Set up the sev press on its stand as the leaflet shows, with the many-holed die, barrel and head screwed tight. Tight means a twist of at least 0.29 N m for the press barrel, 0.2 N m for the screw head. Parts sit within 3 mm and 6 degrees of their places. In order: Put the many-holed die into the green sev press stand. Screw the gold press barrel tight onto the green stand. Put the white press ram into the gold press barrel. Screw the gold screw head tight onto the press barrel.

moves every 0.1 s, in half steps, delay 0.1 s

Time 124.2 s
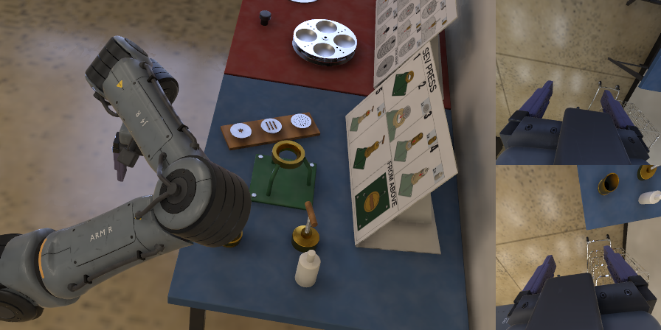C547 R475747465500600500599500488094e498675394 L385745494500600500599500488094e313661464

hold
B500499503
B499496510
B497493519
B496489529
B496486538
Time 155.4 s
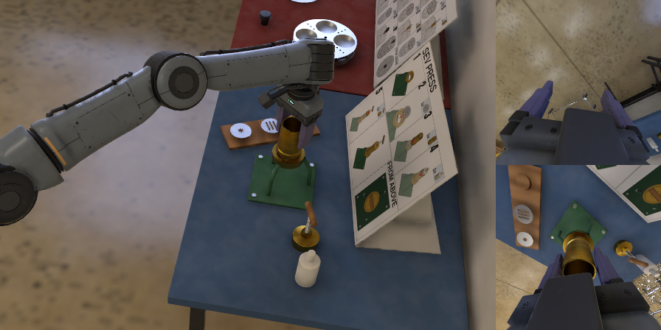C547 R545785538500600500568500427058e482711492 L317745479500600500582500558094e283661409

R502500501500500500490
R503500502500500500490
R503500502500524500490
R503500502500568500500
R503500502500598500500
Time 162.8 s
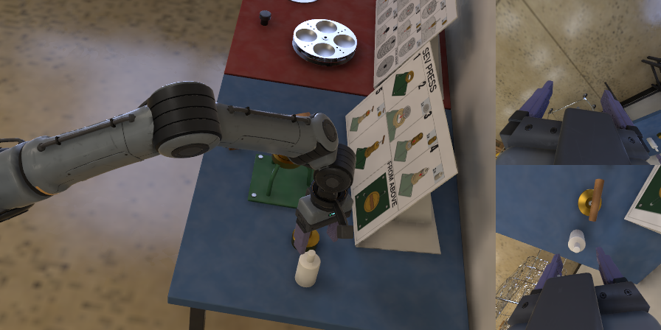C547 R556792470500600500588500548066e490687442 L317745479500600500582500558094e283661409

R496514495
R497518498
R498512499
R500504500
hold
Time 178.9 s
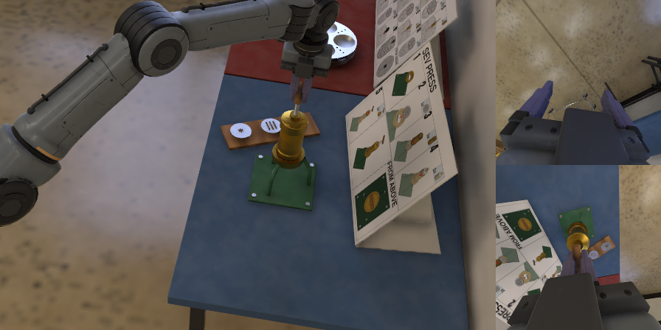C547 R544755537499600500404499527013e474684484 L316745479500600500582500558094e283661409

R503506502499610497500
R503506502498610499500
R503506502498610499500
R503506502498610499500
R503506502498610499500
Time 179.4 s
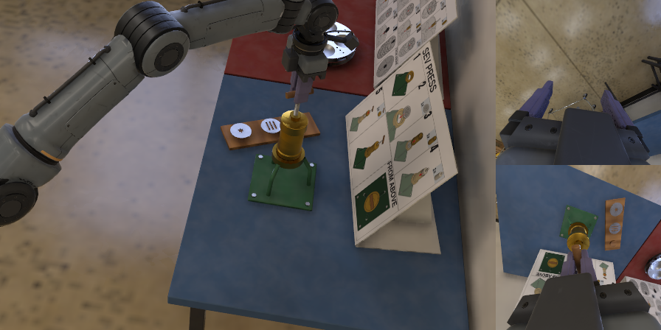C547 R544755537499600500473500596013e474684484 L316745479500600500582500558094e283661409

R503506502498610499500
R503506502498610499500
R503506502498610499500
R503506502499610497500
R503506502499610497500
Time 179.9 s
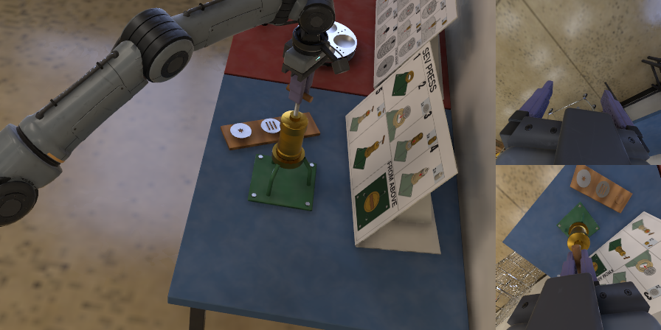C547 R544756537499600500568501573013e475690488 L317745479500600500582500558094e283661409

R504506501498610499500
R504506501498610499500
R504506501498610499500
R504506501498610499500
R504506501498610499500
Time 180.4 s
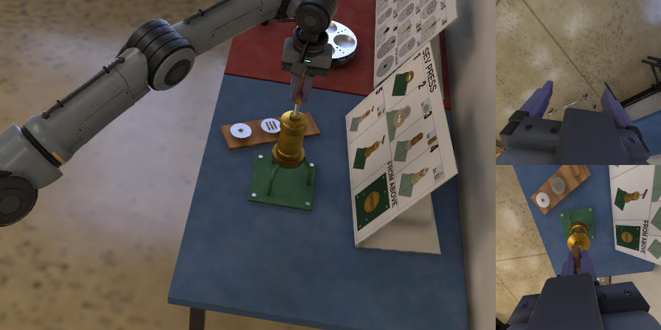C547 R544756538499600500598501479013e476699494 L317745479500600500582500558094e283661409

R503506502498604499500
R502506501498566499500
hold
hold
hold
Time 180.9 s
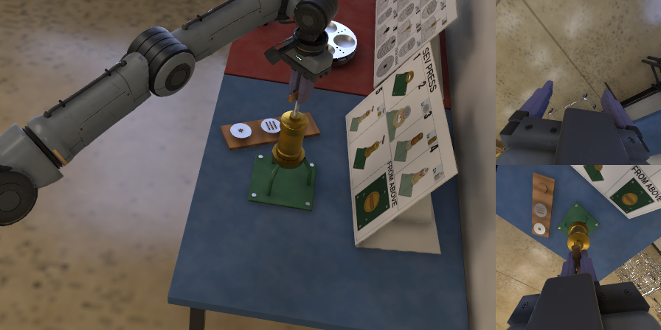C547 R545756538500600500570500428013e476706497 L317745479500600500582500558094e283661409

R502508501500500500540
R502508501500500500540
R502508501498502499540
R502508501498502499540
R502508501500500500540
R502504501500500500540
R500498500500500500534
hold
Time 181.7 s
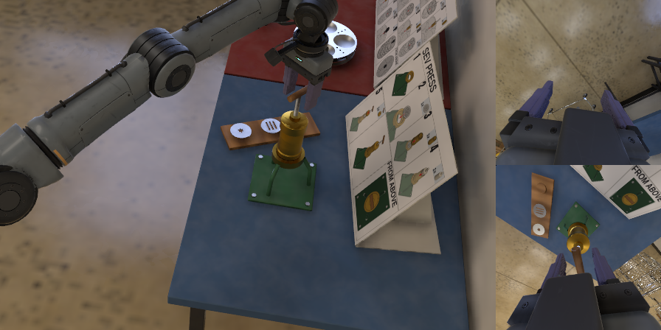C547 R545757538500600499570500428059e476706497 L317745479500600500582500558094e283661409

R500500500
hold
R500500500500476500500
R500500500500436500500
R500500500500408500500
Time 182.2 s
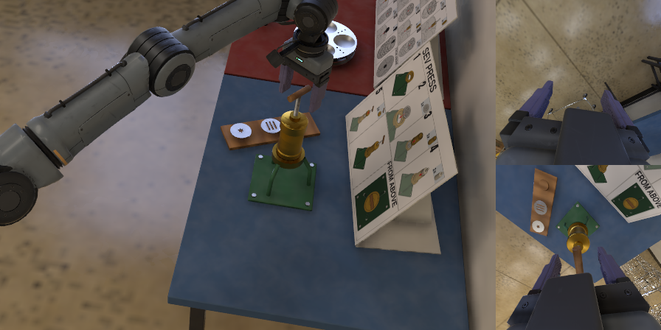C547 R545757538500600500579500438071e476706497 L317745479500600500582500558094e283661409

R500500500500398500500
R500498500500396500500
R500498500500396500500
R500498500502396501500
R498500499502398501500
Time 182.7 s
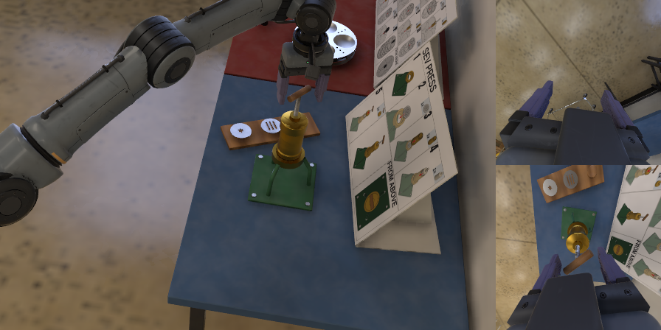C547 R545757538500600499598500521071e476697492 L317745479500600500582500558094e283661409

R500500500500398500500
R499498502500398500500
R500498500500398500500
R500500500500398500500
R500500500502398501500
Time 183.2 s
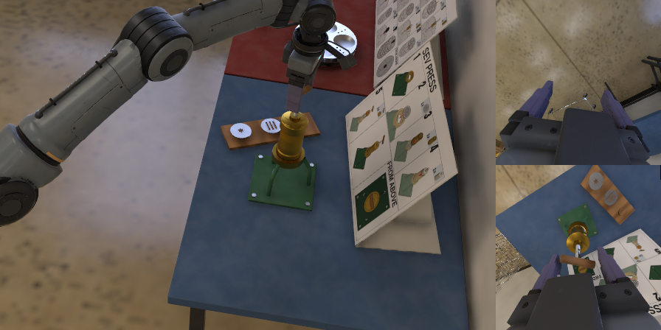C547 R545756538500600499528501596071e475689487 L317745479500600500582500558094e283661409

R500500500502398501500
R500498500503398499500
R500500500500398500500
R502498501500398500500
R502500501502398501500
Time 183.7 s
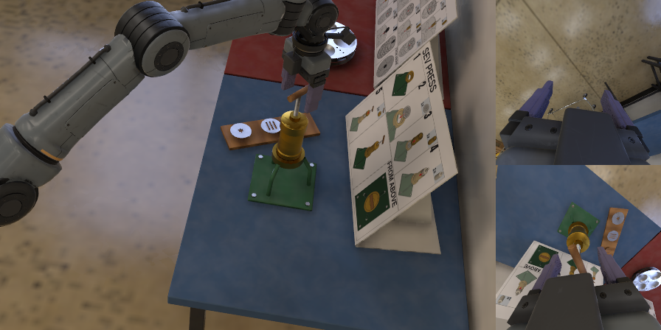C547 R545756538500600499436501577071e474685485 L317745479500600500582500558094e283661409

R500500500502398501500
R501500498500398500500
R500498500500398500500
R500500500502398501500
R500500500502398501500
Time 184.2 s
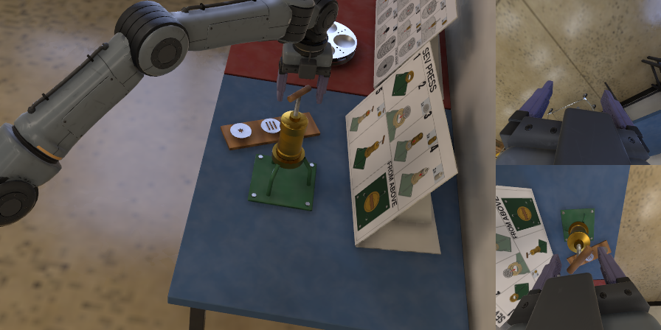C547 R545756538500600500401500489071e474684485 L317745479500600500582500558094e283661409

R500500500500398500500
R500500500500398500500
R500500500499398502500
R500500500499398502500
R500500500502398501500
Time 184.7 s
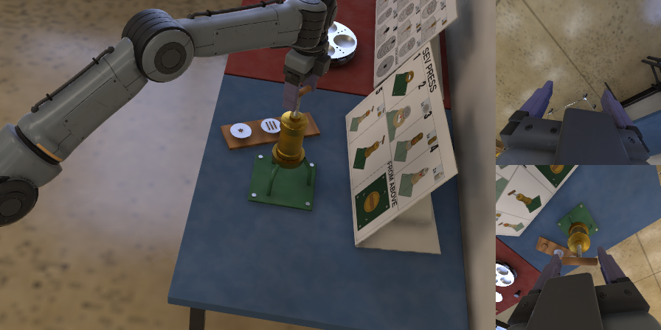C547 R545756538500600499454500411071e476688486 L317745479500600500582500558094e283661409

R500500500502398501500
R500500500499398502500
R500500500499398502500
R500500500500398500500
R500500500500422500500
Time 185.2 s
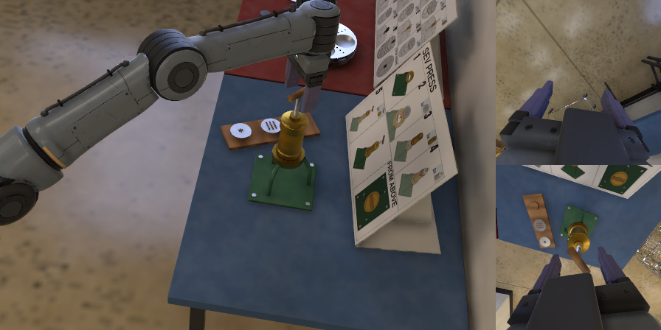C547 R545756538500600500548500412071e482697485 L317745479500600500582500558094e283661409

R500500500500464500500
R500500500
R500500500500500500500
hold
R500500500500500500460
R500500500500500500460
R500500500500500500460
hold
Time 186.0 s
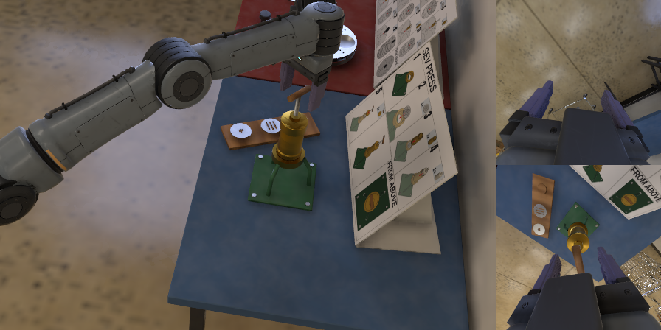C547 R545756538500600500570500428071e484700484 L317745479500600500582500558094e283661409

hold
R500500500500500500460
R500500500500500500460
hold
hold
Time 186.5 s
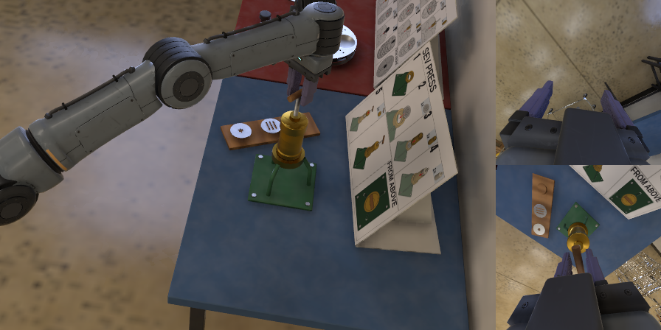C547 R545756538500600500570500428022e484700484 L317745479500600500582500558094e283661409

hold
hold
hold
R500500500500526500500
R500500500500568500500
R500500500500598500500
